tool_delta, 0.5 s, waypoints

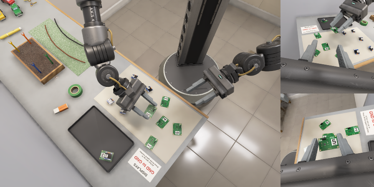R 9 635 249, 69 62 -37, -53 8 -84, 49. L 170 592 283, -84 36 -41, -39 12 91, 50. Camera 1556, -4 89 45, 100 4 0

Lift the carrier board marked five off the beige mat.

R561446518475513535490 L499494507501500500501
